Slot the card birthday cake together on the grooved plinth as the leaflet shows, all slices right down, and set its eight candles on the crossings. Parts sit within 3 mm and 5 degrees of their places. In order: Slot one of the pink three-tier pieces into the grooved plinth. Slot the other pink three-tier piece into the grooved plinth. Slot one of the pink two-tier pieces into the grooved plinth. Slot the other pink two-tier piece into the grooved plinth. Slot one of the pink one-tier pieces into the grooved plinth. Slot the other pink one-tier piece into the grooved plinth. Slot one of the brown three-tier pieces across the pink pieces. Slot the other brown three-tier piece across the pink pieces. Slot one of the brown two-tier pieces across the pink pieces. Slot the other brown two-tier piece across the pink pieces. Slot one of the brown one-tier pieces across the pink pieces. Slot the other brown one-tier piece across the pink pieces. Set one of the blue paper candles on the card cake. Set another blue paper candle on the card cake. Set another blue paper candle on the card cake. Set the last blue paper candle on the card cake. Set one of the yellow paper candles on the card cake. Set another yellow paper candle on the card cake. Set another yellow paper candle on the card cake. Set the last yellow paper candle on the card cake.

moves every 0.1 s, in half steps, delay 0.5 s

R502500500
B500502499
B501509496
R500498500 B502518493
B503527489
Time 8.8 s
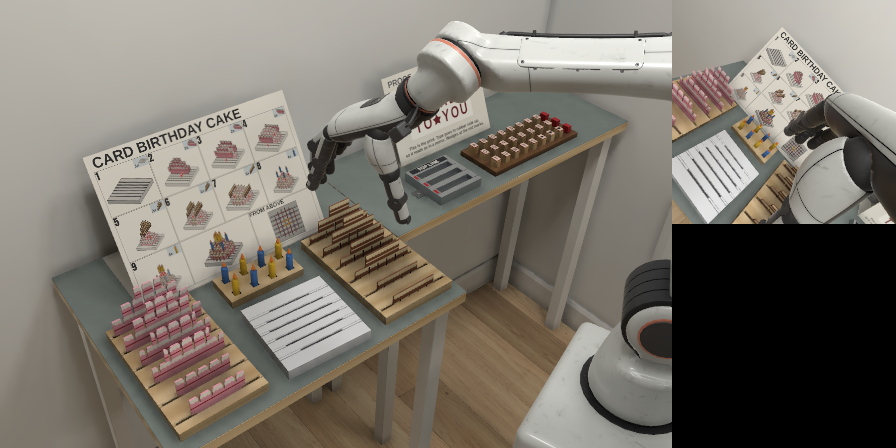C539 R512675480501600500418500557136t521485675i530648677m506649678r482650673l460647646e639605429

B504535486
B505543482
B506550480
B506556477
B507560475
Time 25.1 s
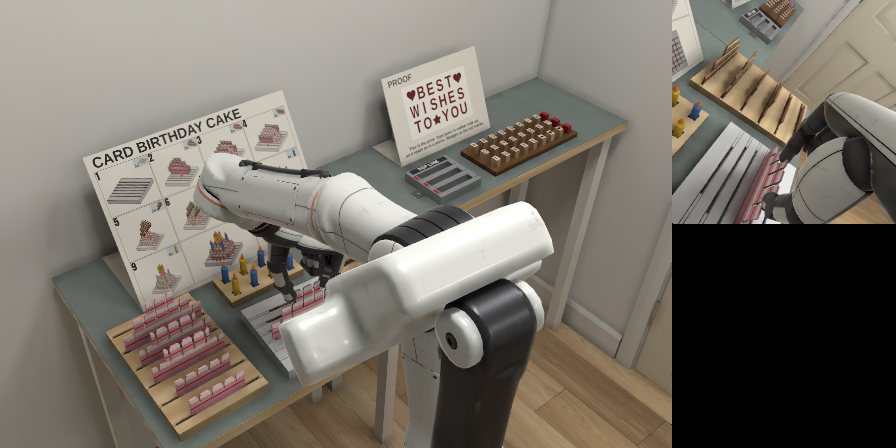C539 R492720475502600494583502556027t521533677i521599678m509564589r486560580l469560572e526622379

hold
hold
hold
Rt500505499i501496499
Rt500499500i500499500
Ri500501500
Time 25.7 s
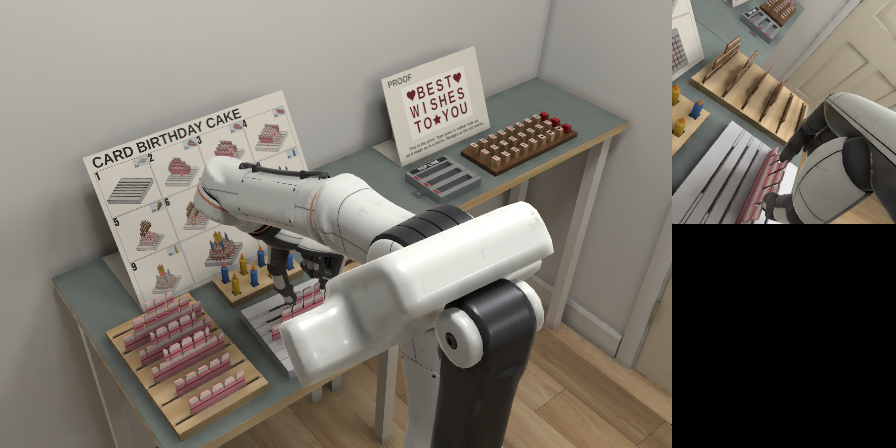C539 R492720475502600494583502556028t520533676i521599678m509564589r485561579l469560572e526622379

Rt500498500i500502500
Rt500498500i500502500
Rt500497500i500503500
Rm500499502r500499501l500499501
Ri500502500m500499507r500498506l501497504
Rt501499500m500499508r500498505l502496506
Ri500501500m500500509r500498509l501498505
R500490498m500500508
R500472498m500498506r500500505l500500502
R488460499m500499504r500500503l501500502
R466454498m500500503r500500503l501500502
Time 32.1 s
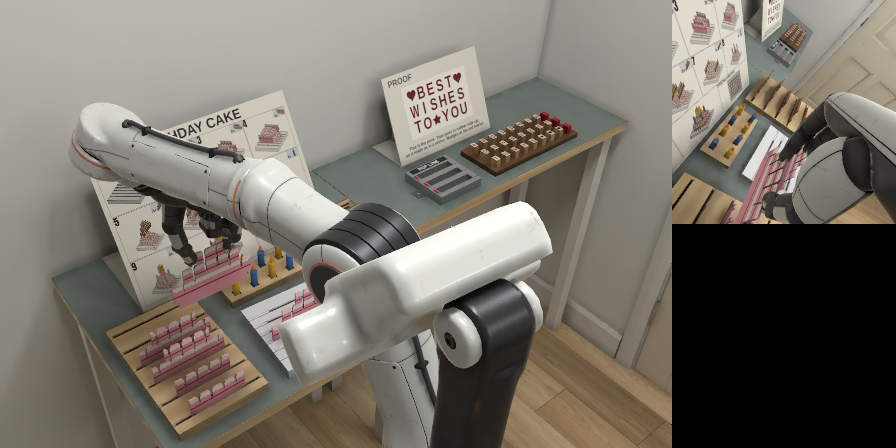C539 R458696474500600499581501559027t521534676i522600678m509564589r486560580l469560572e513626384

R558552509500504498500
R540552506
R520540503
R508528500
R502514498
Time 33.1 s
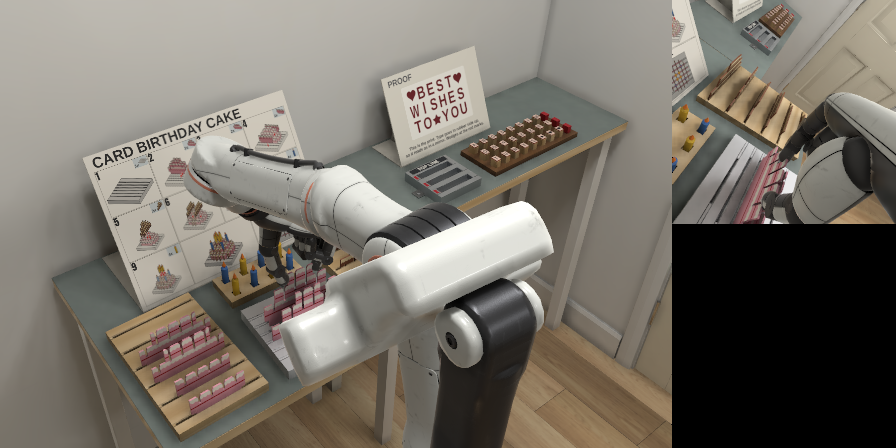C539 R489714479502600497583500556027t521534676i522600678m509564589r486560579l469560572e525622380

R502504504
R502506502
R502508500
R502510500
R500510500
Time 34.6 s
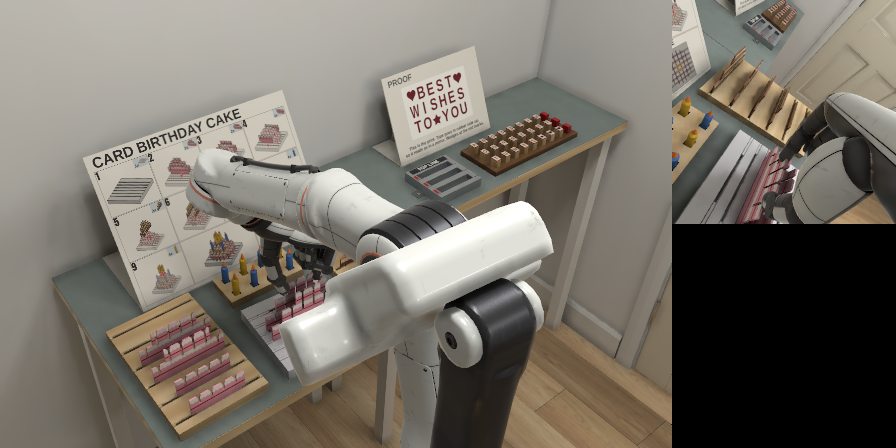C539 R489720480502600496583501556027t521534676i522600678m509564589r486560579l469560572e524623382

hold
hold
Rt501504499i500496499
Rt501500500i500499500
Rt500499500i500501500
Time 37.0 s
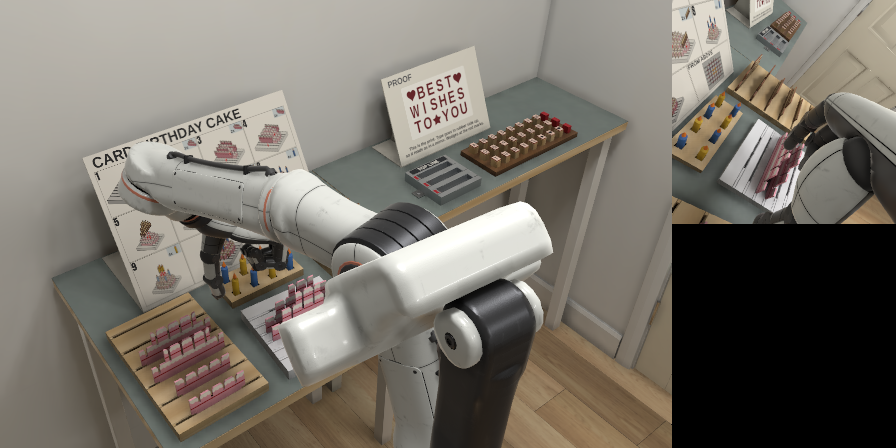C539 R463711470502600499581499558064t521508676i521625678m509562605r486558594l470556584e515625383

R453520482500498504500
R473520489
R488514495500498502500
hold
hold
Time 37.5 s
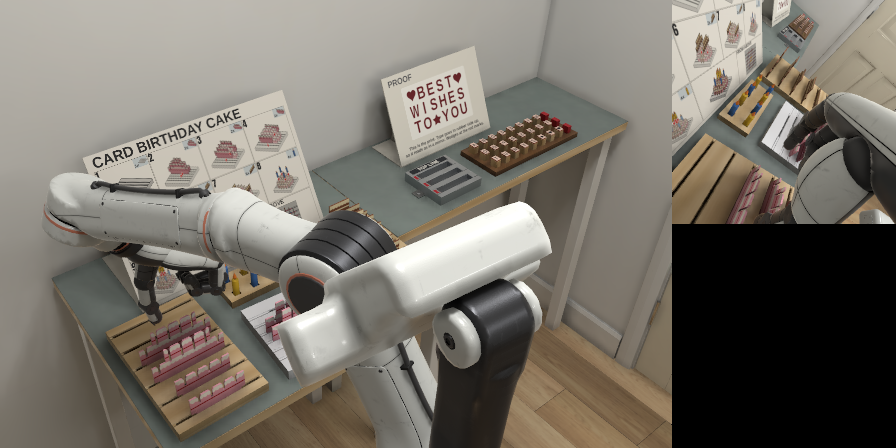C539 R440716462501600500580499561064t521508676i521625678m509562605r486558594l470556584e502630385

hold
R502508500500500502500
R502520500
R504526500
R504526500
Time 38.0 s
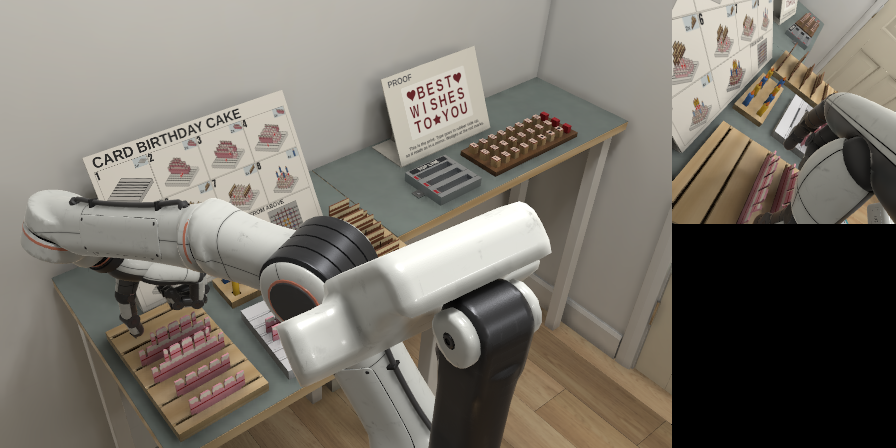C539 R436719461500600500579499562064t521508676i521625678m509562605r486558594l470556584e500631386

R502522498
R502514500
R502506500
hold
hold
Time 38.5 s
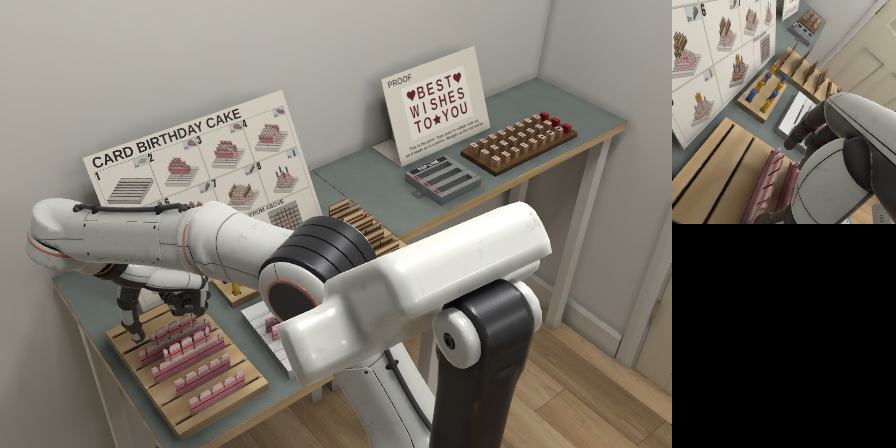C539 R436725461500600500579500562064t521508676i521625678m509562605r486558594l470556584e499632386

Rt500504500i500497500
Rt500506500i500494500
Rt500506500
Rt500505500i500494500
Rt500505500i500495500
Rt500504500i500495500
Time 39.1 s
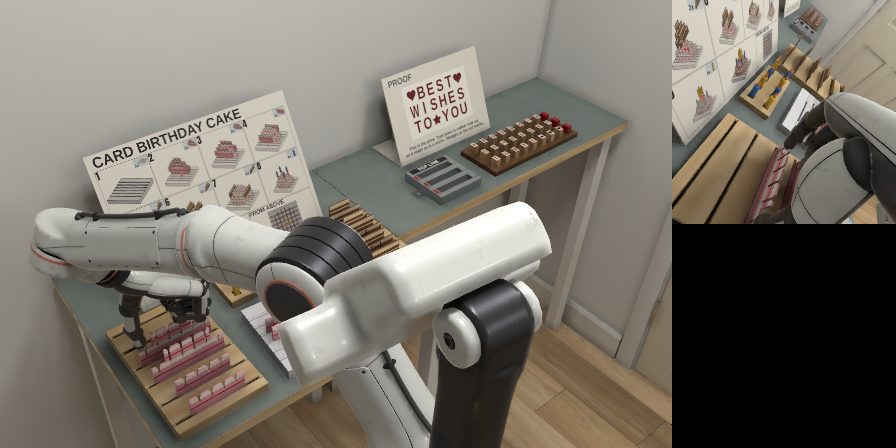C539 R436727461500600500579500562063t521508676i521624678m509562605r486558594l470556584e498632386

Rt500501500i500498500
Rt500504500i500495500m500500498r500500498l500500499
Rt501508500i501491500m500499495r500500496l500500496
Rt501509500r500500496l501501496
R502496500t501510500i501491500m500500495r500500496l501501496
R502484500m500500495r500500496l501501497
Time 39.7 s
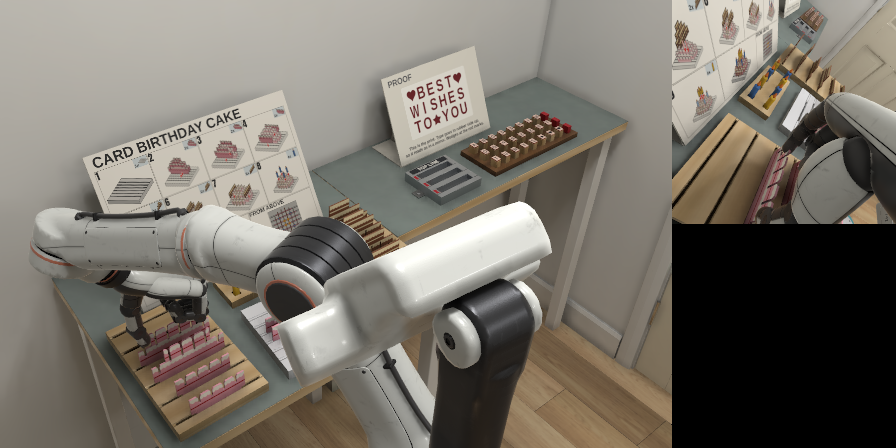C539 R436727461500600500579500562053t521515677i521617678m509562605r486558594l470556584e498632386

R504470500r500500496l500501497
R510458500m500500496r500501496l500501497
R518452501t500509499m500500496r499501496l500501497
R540440504500502500500
R562434507m500501496r500501496l500501497
R579432510500502500500
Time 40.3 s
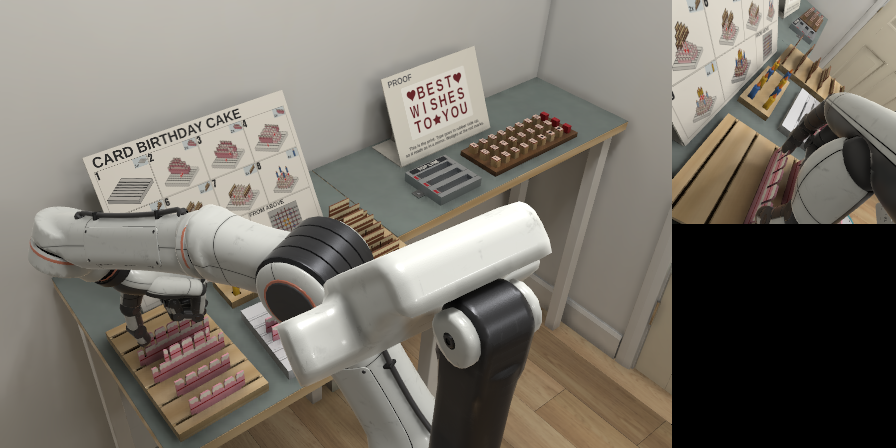C539 R436725461500600500579500562051t521516677i522616678m509561597r486558588l470557578e499632386

R587436512500504500500
R591442514i500490499m500502498r499502498l500500499
R595448514500504498500
R599458514
R603466515500504498500
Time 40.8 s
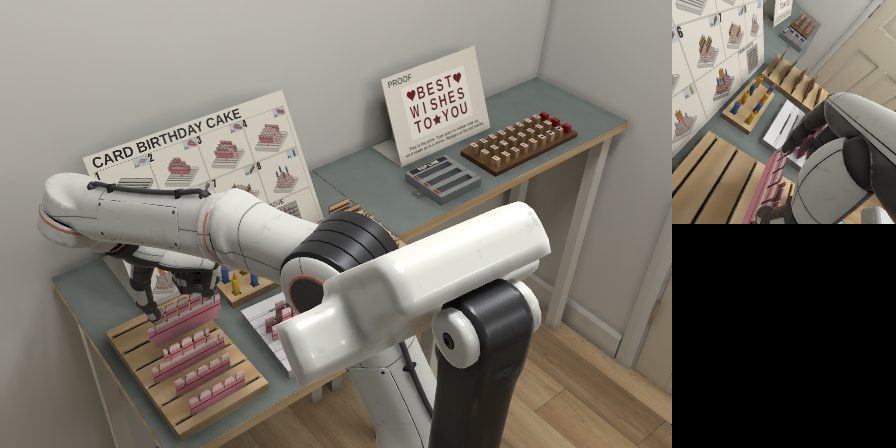C539 R445710462499600501579500561051t521516676i522616678m509562591r486559582l469559574e510626382

R605482515500506498500
R603502515
R591534514500504496500
R571562511
R544576506
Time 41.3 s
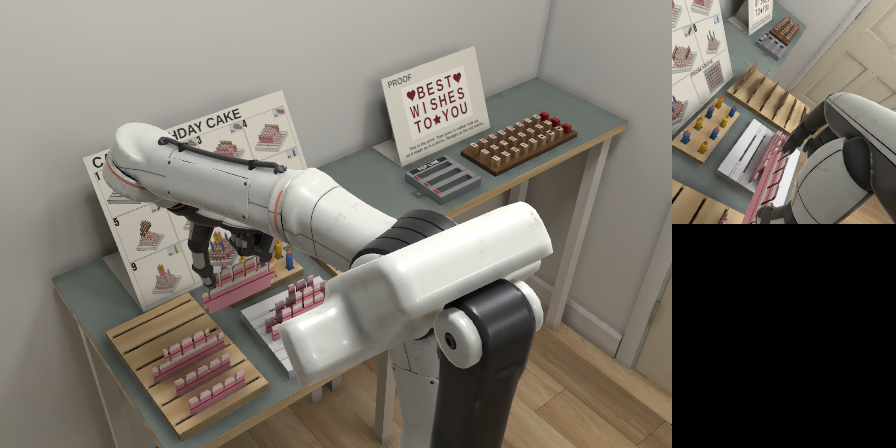C539 R471697466498600500581501559053t521516676i521615678m509564589r485561580l469559572e527621374

R520574501
R506566500
R502558500
R500542500
R500528500
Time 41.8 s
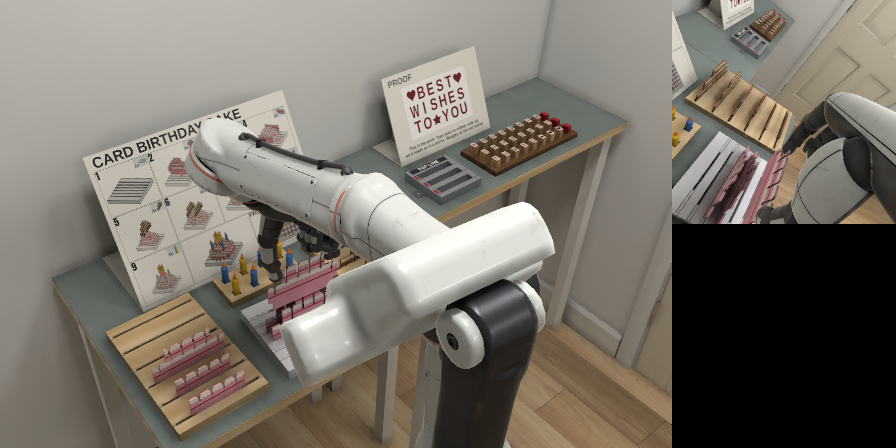C539 R493704470499600499583501556053t521516676i521615678m509564589r485561580l469559572e534620369

R502514500
hold
R502498498
hold
hold
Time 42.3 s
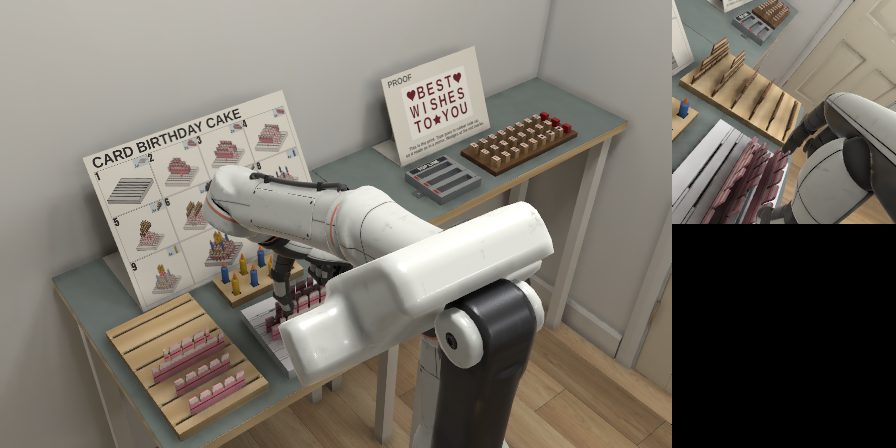C539 R495719470500600500583500556053t521516676i521615678m509564589r485561580l469559572e531620372

hold
R500500500
hold
hold
hold
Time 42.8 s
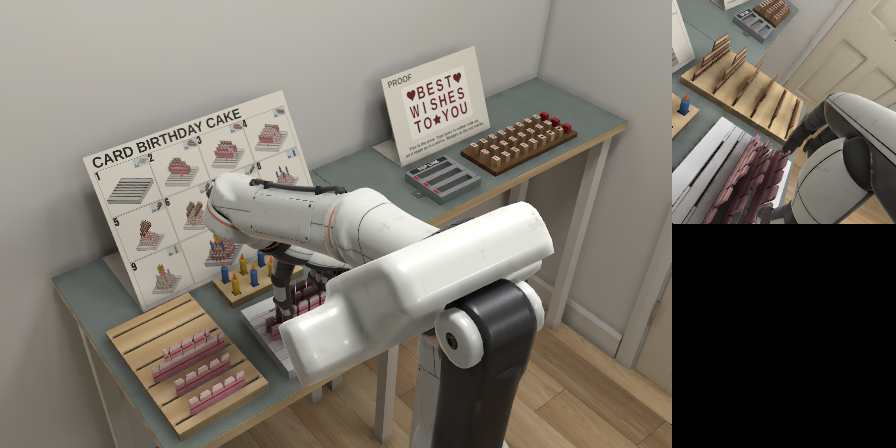C539 R495721470500600500583500556053t521516676i521615678m509564589r485561580l469559572e532620372

R502500500
R502502504
R502506504
R502508502
R502510500
R500510500
R500508500
R500508498
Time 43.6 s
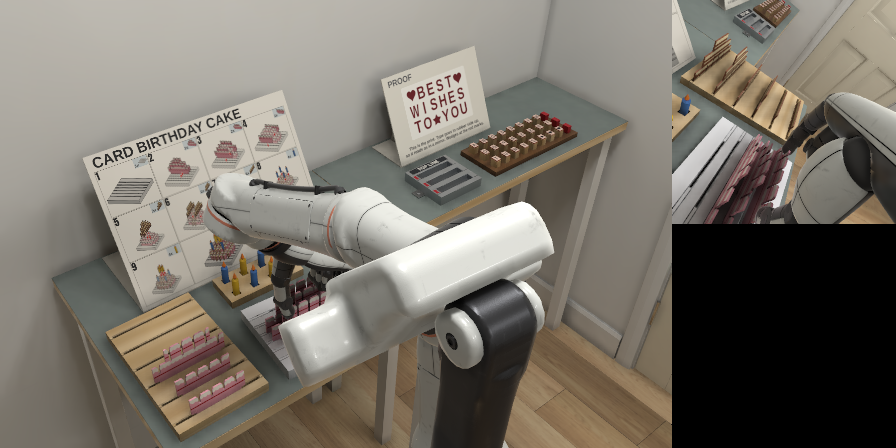C539 R495721470500600500583500556053t521516676i521615678m509564589r485561580l469559572e531620372

R502508498
R502510500
R502508500
R500508500
R500506500
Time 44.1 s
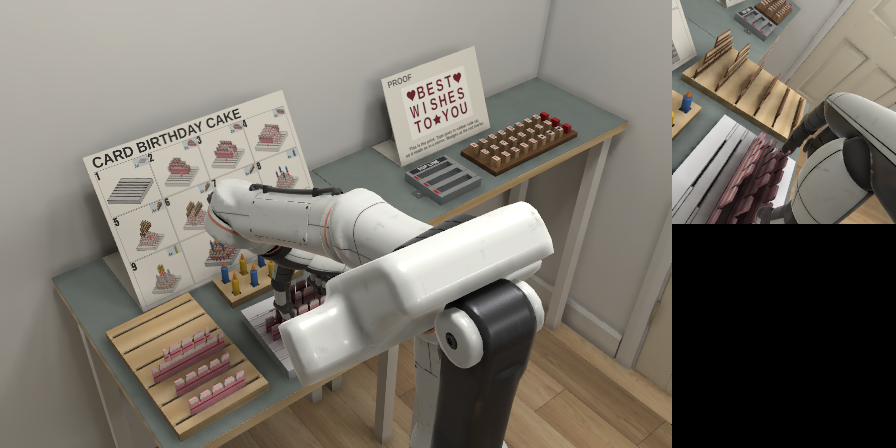C539 R495724470500600500583500556053t521516676i521615678m509564589r485561580l469559572e530621373

R502504498
R502502498
hold
hold
hold
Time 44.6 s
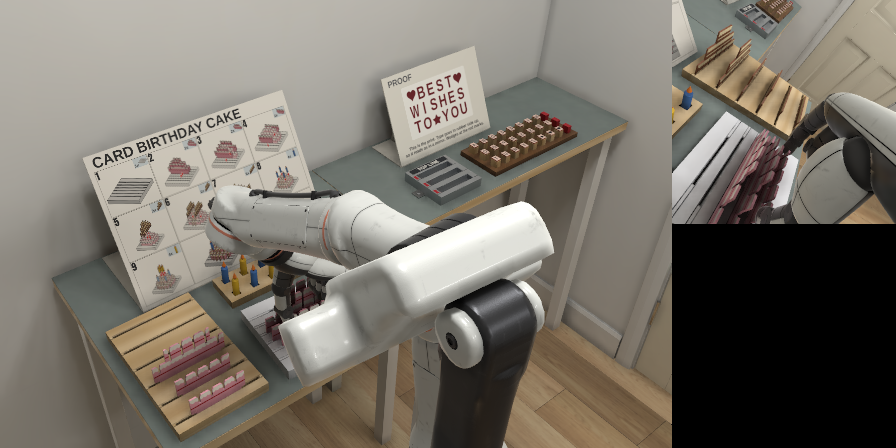C539 R495727471500600500583500556053t521516676i521615678m509564589r485561580l469559572e530621374

Rt500505500i501496500
Rt500499500i500499500
Ri500501500
Rt500498500i500501500
Rt500498500i500502500
Rt500497500i500503500
Rt500497500i500505500m500498506r500499502l501498504
Rt500499500m500497510r500497509
Ri500502500m500497511r500499507l501498508
Rm500500509r500499504l501499506
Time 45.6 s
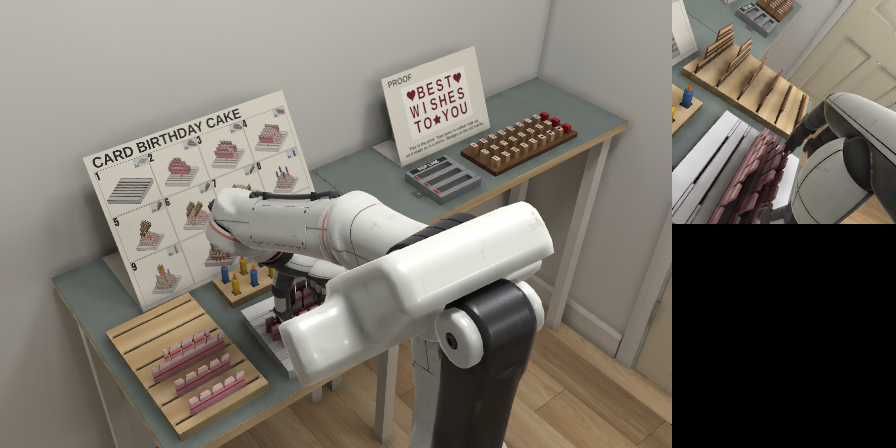C539 R495727470500600500583500556056t521514676i521617678m509564589r485561580l469559572e530621374

R502490500m500501506r500500503l500500504
R502472500m500501504r500500503l500500502
R500452498r500500503l500500502
R498434498r500500503l501500502
R476434491498500498500t500497500i500503500r500500503l501500502
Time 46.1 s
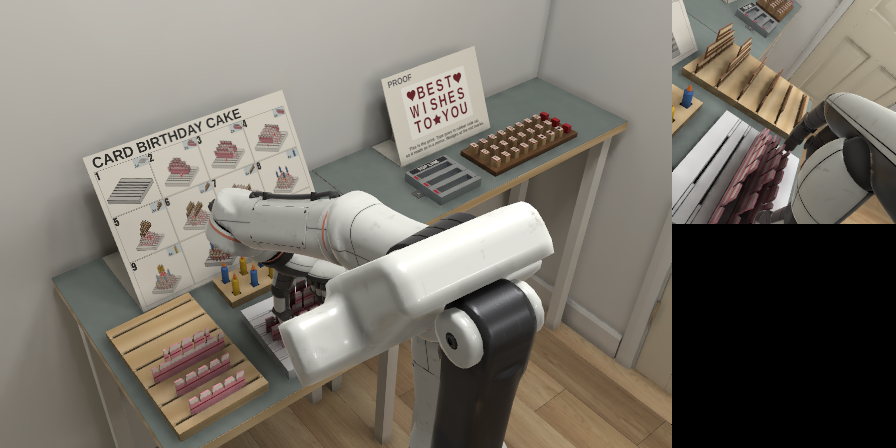C539 R495727470500600500583500556059t521511676i521622678m509561600r486559587l469556579e530621374

R437450479494498496500r500499502l501499501
R406476468492496494500r500499502l501499501
R396494467492496494500i500501500
R394504465490496494500
R394510463490496494500
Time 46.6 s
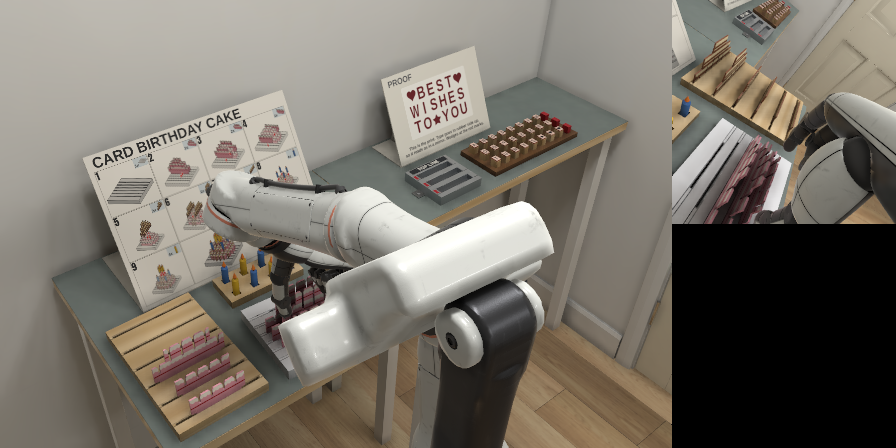C539 R494716470500600500583500556059t521511676i521622678m509562605r486558591l469556583e532620371

R396516465490494494500
R400522464490494496500
R410524468492496498500
R425524473494496498500
R447524480
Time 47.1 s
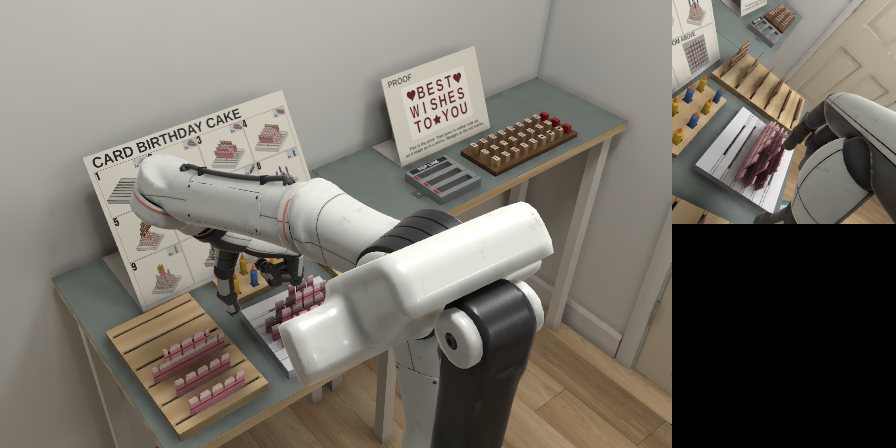C539 R469711461506600494581499558063t521509676i521625678m509562605r486557594l470555585e518623379

R469522489496498500500
R486516495
R496508498
hold
hold
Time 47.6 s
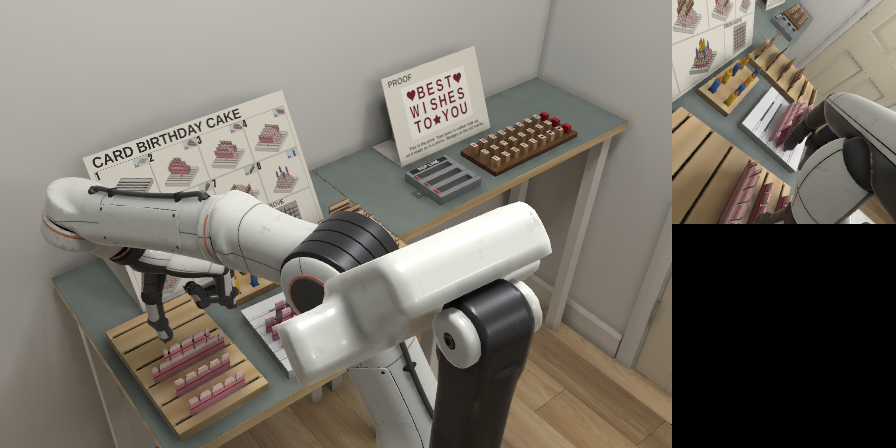C539 R446717453511599488579498561064t521508676i521625678m509562605r486557594l470555585e502630385

hold
hold
hold
R504496500
hold
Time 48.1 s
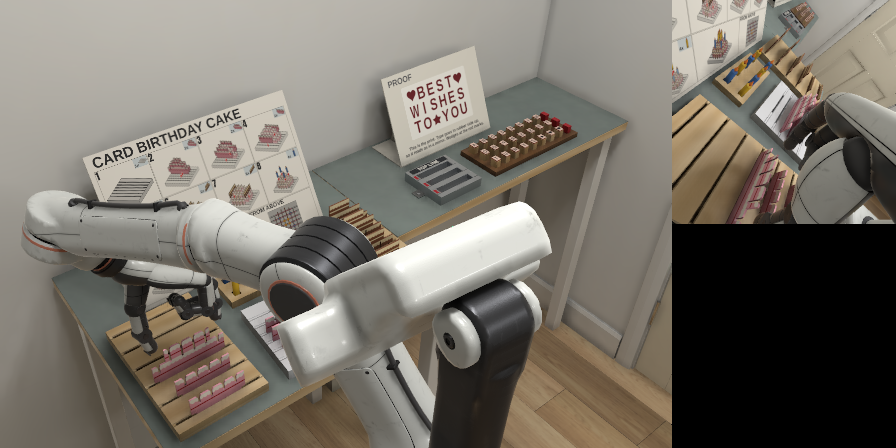C539 R443720452511598487579499562064t521508676i521625678m509562605r486557594l470555585e500631386

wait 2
R502510500
R500520500
R500528502
R502526500
R504522500
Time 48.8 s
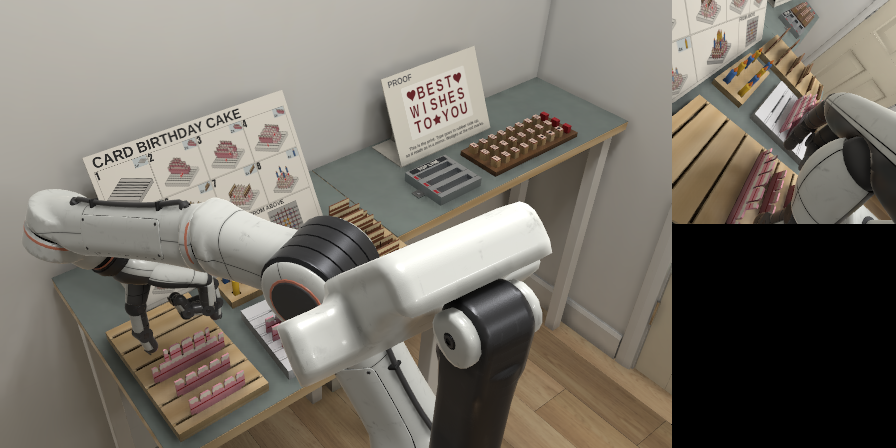C539 R443719452511598487579500562064t521508676i521625678m509562605r486557594l470555585e500631386

R502514500
R502506500
hold
hold
Rt500504500i500497500
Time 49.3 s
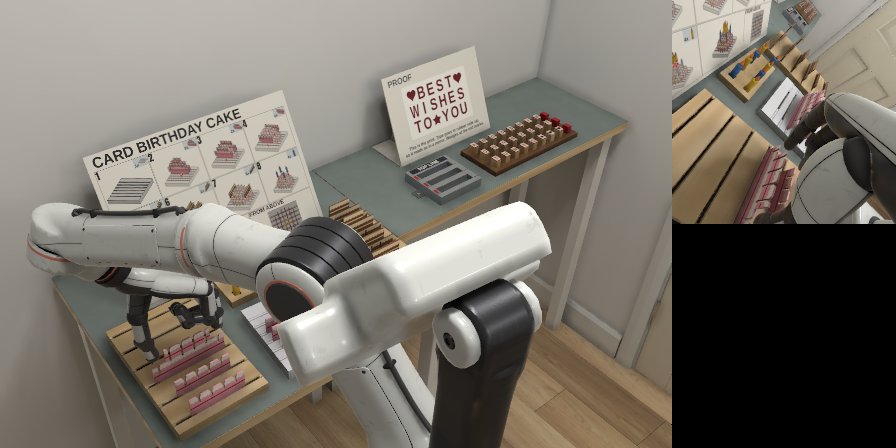C539 R443726452511598487579499562064t521508676i521625678m509562605r486557594l470555585e498632387

Rt500506500i500495500
hold
Rt500505500i500495500
Rt500505500i500495500
Ri500495500
Rt501500500i500499500
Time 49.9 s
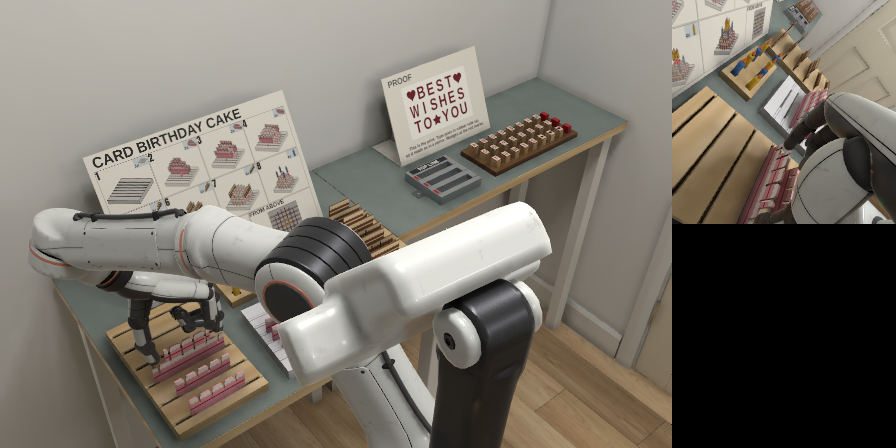C539 R442727452511598487579499562061t521510676i521623678m509562605r486557594l470555585e498632387

Rt501504500i501496500m500500499r500500499l500500499
Rt501508500i501492500m500499495r500500496l500500496
Rt500509500l501500496
Rt500509500i501491500m500500495r500500496l501501496
R502486500t500509499m500500495r500500496l501501496
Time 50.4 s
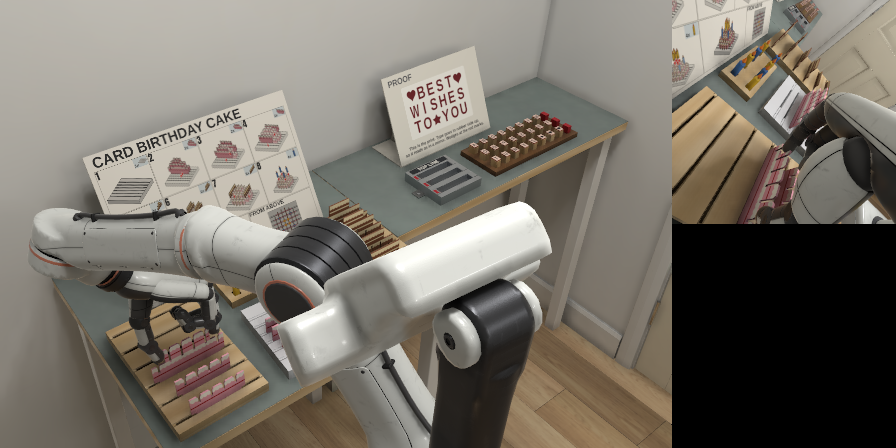C539 R442727452511598487579499562053t521516676i521617678m509562605r486557594l470555585e498632387

R504474500i500490499r500501496
R508464504m500500496r500501496l500501497
R516462509498502500500m500500496r500501496l500501497
R535460522
R556462538500502500500t500510500i501492500m500501496r500501496l500501497
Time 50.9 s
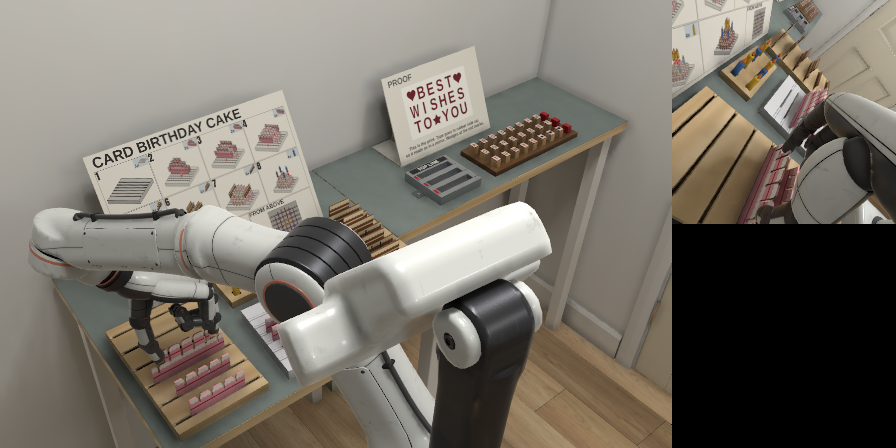C539 R442726452511598487579499562051t521517677i522617678m509562598r486557588l470556579e498632387

R570464551500504500500
R579468557500504500500
R581474556500504500500m500502498r499502498l500501499
R581478556
R581486558502504498500
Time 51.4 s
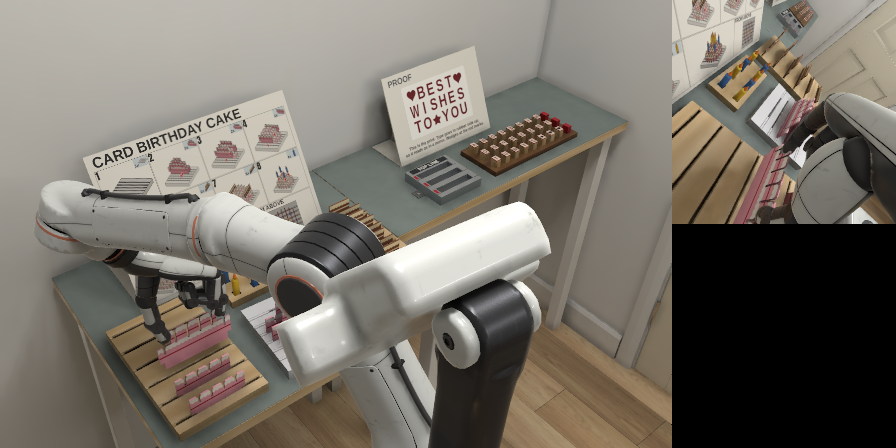C539 R449716457511598486579500561051t521516676i521616678m509562592r486558582l470558575e504630386

R581494558502504498500
R577508555502504498500
R568520547502504498500
R550534534
R527542519
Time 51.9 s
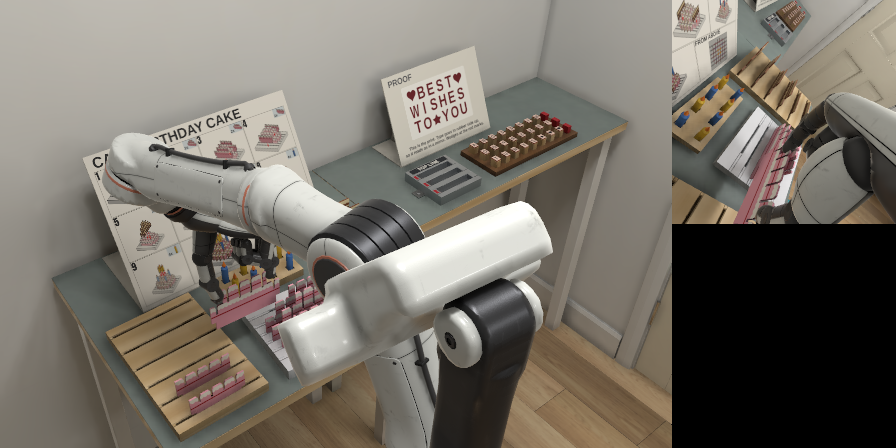C539 R470710473509598485582501558052t521517677i521617678m509564589r486560580l469559572e513627388

R510538508
R504526500
R502512498
hold
hold
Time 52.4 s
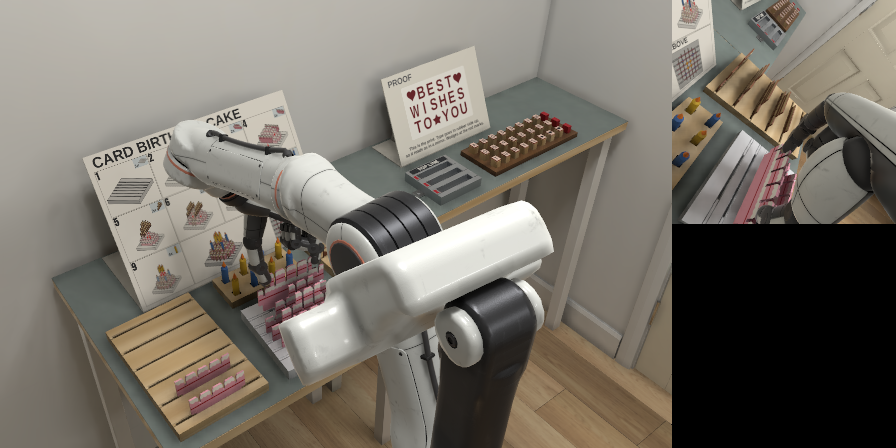C539 R485717484509598484583501556052t521517677i521617678m509564589r486560580l469559572e516627392

hold
hold
hold
R500500498
hold
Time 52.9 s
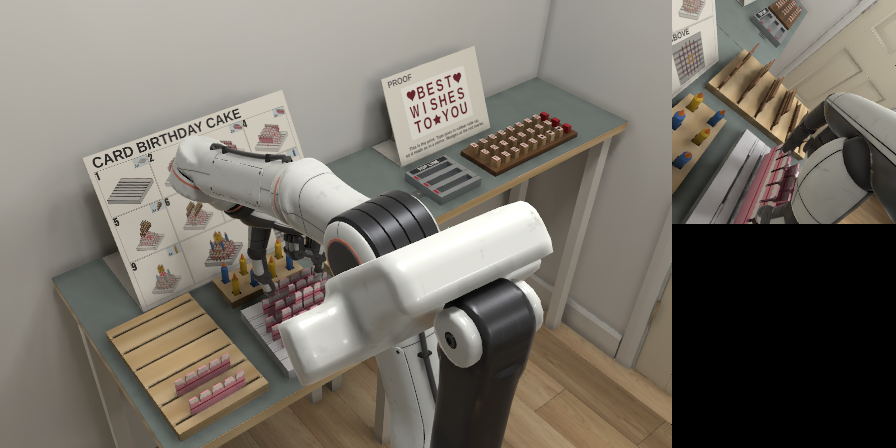C539 R486721484510598485583500556052t521517677i521617678m509564589r486560580l469559572e516627392

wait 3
R502502502502502502500
R502504502
R502506500
R502508500
R502508500
R502508498
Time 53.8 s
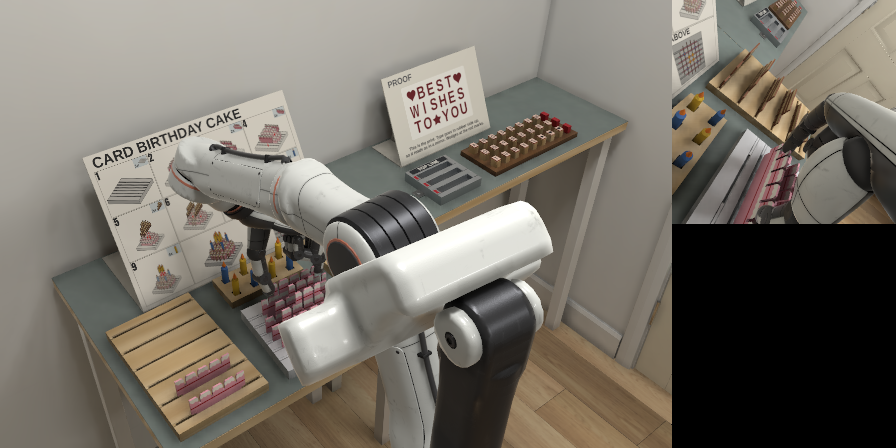C539 R485721484509599486583500555052t521517677i521617678m509564589r486560580l469559572e515627392

R502508498
R500508498
R500508500
R502508500
R502508498
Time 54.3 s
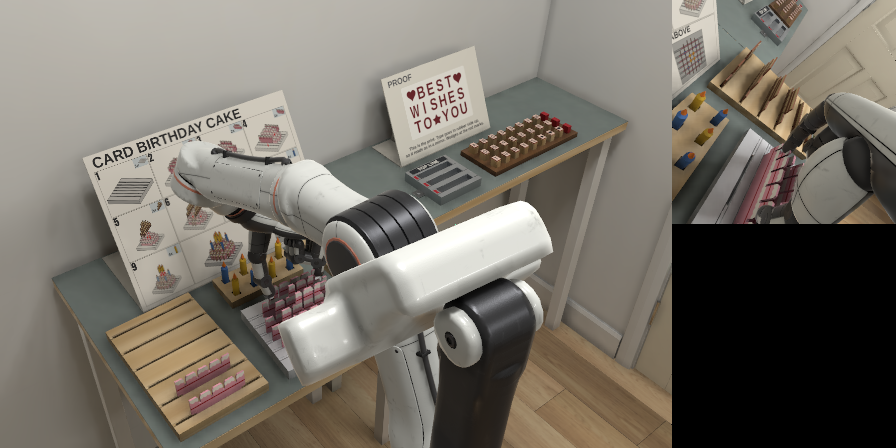C539 R486724484509599486583500555052t521517677i521617678m509564589r486560580l469559572e515628393

R502506498
R502504498
hold
hold
hold
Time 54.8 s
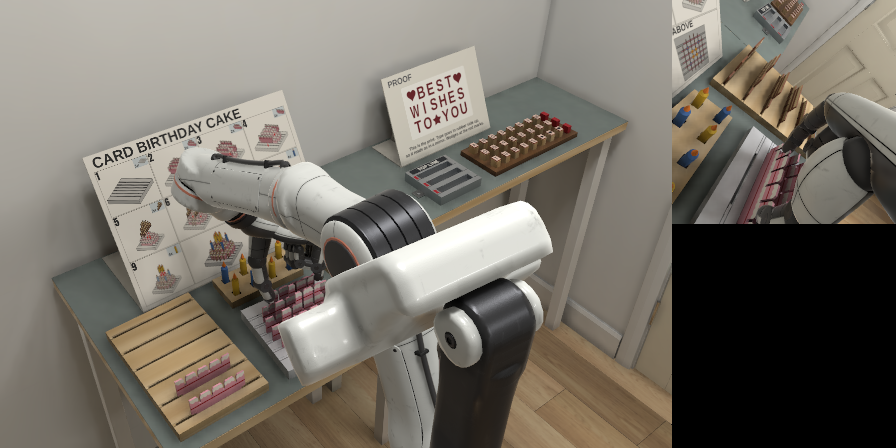C539 R485726484509599486583500555052t521517677i521617678m509564589r486560580l469559572e515628394

Rt500505500i500495500
Rt500499500i500499500
Ri500501500
Rt500499500i500502500
Rt500498500i500503500
Rt500497500i500503500
Rt500496500i500503500m500500501r500500501l500500501
Rm500499507r500497504l500500504
R502492500m500499508r500498509l500499505
R502478500m500500508r500499506l501498505
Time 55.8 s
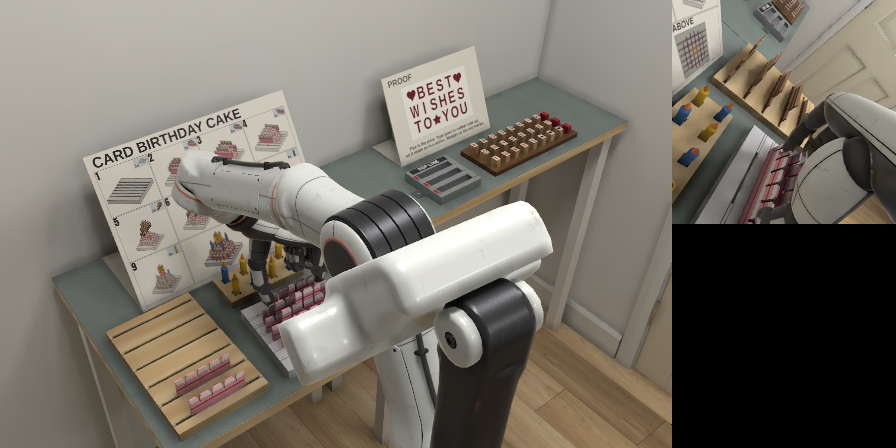C539 R486727484509599486583500555055t521515677i521619678m509564589r486560580l469559572e515628394

R500458498m500500508r500500504l501499504
R500444494m500499507r500500503l502497505
R487436483502498500500t500494500i500506500m500498506
R470438461504498502500t500489500i500511500r500500503l501498504
R453454442504496504500i500510500r500500503
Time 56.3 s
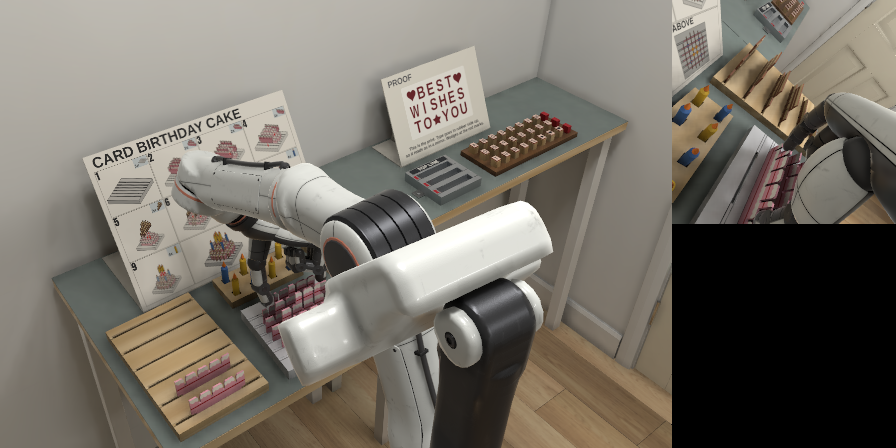C539 R486726484509599486583500555060t521511677i521622678m509563596r486558586l468558577e515628393

R445480428504496504500r500500503l500500502
R440502423506496504500
R440514423506496506500
R441524425504496506500
R441530427504496506500
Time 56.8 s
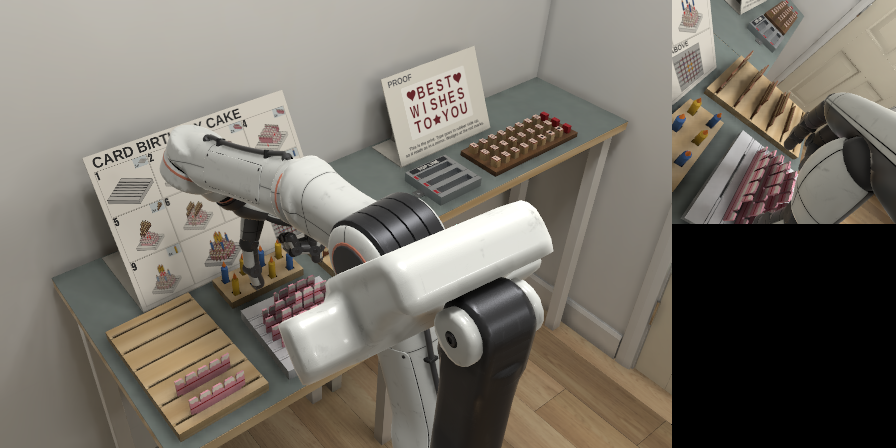C539 R481711479508599489583500556071t521503677i521630678m509561605r486557591l470555583e518625386

R443536429504496506500
R449538434502498506500
R455540442502498506500
R464536454502498506500
R477530469500498504500
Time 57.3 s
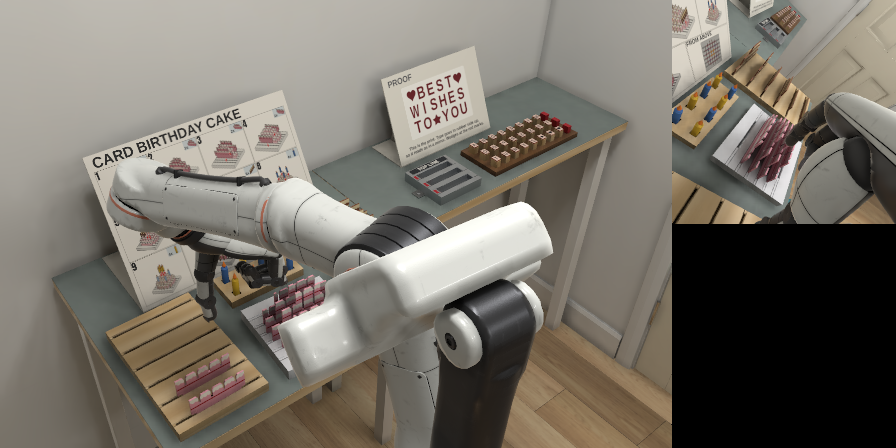C539 R464714459505600496580499559076t521500677i521633678m509561605r486557593l470555585e518623378

R487524481
R496516492
R500506498500500502500
hold
hold
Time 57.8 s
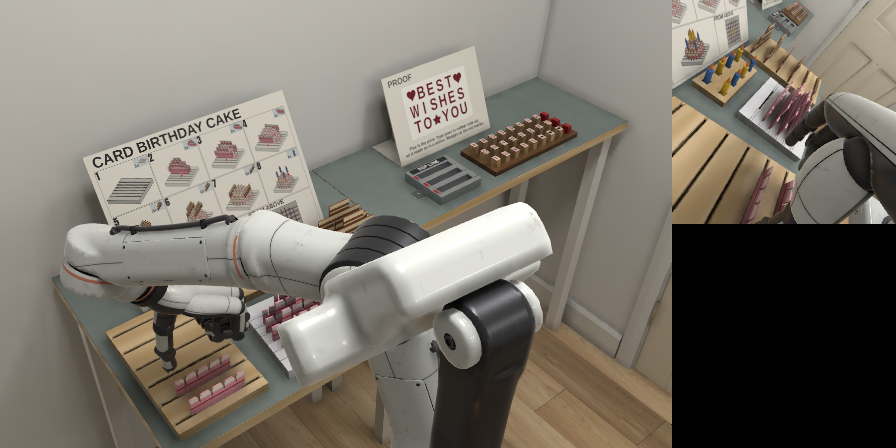C539 R451723444501600500579499561076t521500677i521633678m509561605r486557593l470555585e514624376

R502508500
R502520500
R502528500
R502526500
R502520500
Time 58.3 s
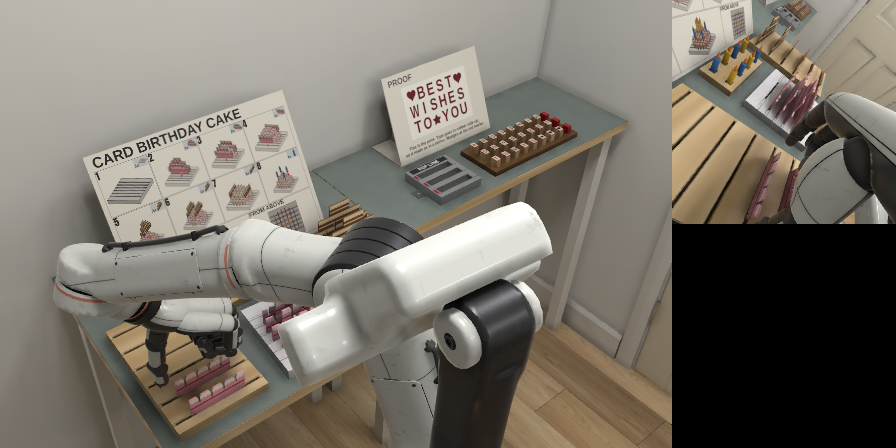C539 R450726442500600500579500561076t521500677i521633678m509561605r486557593l470555585e513624376

R502514500
R502508500
hold
R502498500
Rt500502500i500498500
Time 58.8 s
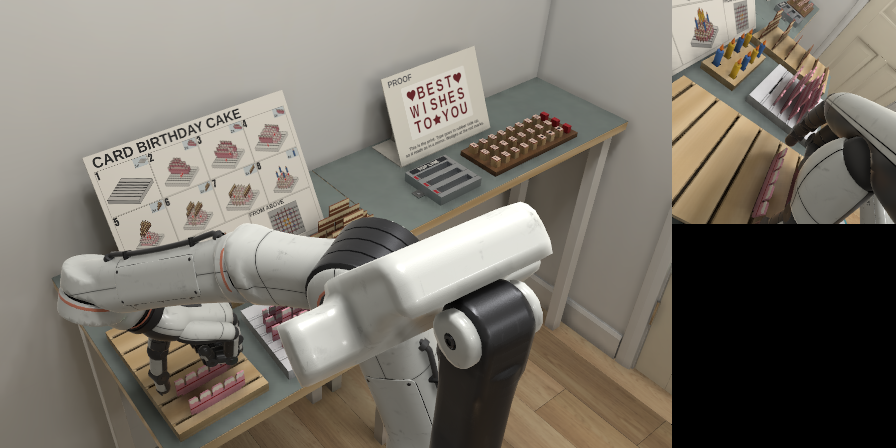C539 R450732442500600500579500561076t521500677i521633678m509561605r486557593l470555585e511625377

Rt500504500i500496500
hold
Rt500504500i500496500
Rt500504500i500496500
Rt500504500i500496500
Rt500504500i500496500
Rt500504500i500496500
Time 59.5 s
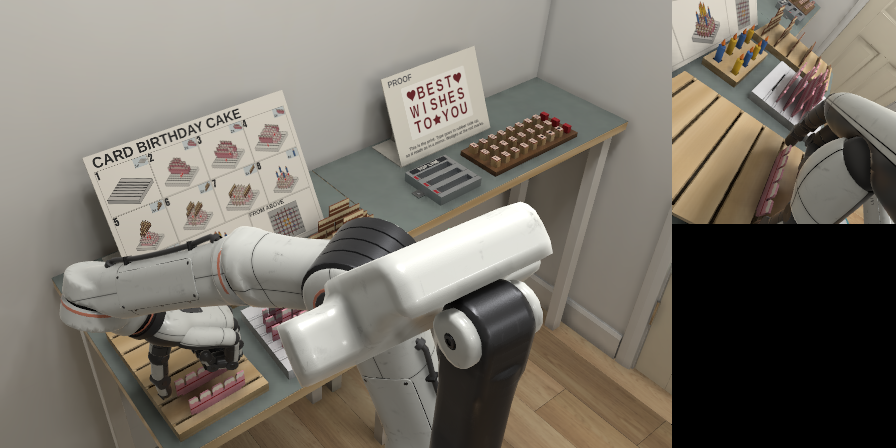C539 R450734442500600500579500561071t521503677i521629678m509561605r486557593l470555585e510625377

Rt500501500i500499500
Rt500504500i500495500m500500498r500500498l500501498
Rt501508500i501492500m500499495r500500496l501501496
Rr500500496
R502496500t500510500i500491500m500500495r500500496l501501496
R502484500t500510500i500490500m500500495r500500496l501501496
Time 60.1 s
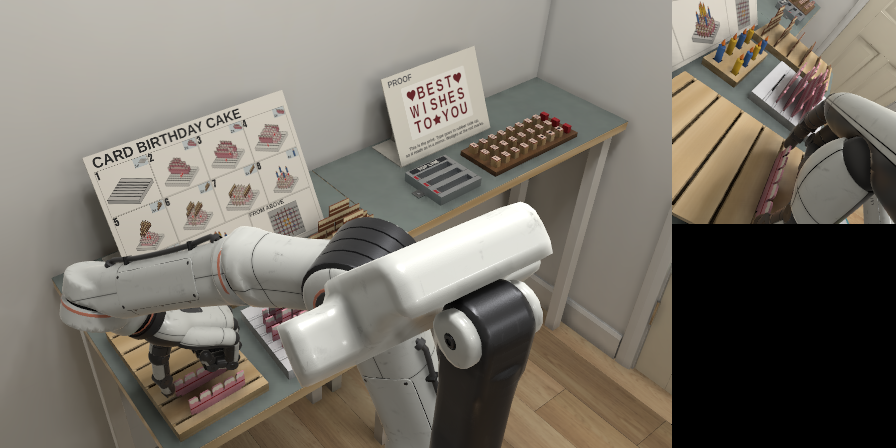C539 R450734442500600500579500561065t521507677i521625678m509561605r486557593l470555585e510625377

R504470500r500501496
R508460502m500500496r500501496l500501497
R516452507m500500496r500501496l500501497
R539444518
R563440529500502500500m500501496r499501496l500501497
R580442536500504500500
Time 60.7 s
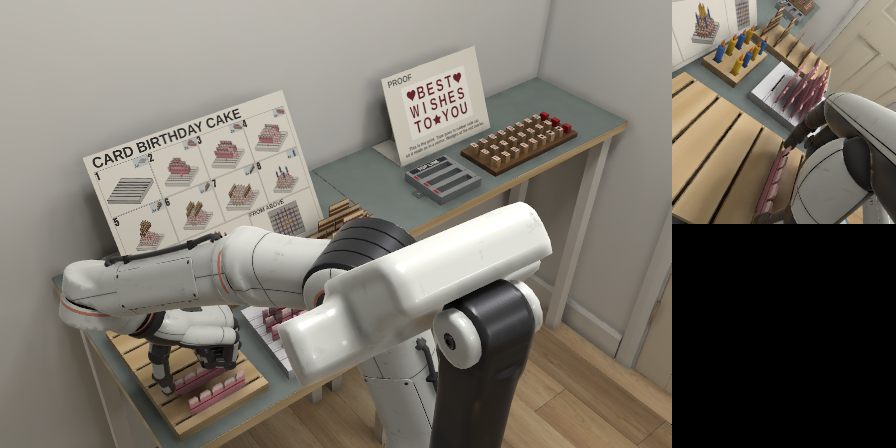C539 R450732442500600500579500561063t521508677i521624678m509561597r486558587l470557578e512625376

R586450540500504500500
R592458544500504500500m500502498r500502499l500501499
R596470544500506498500
R598486546
R596504544502504498500
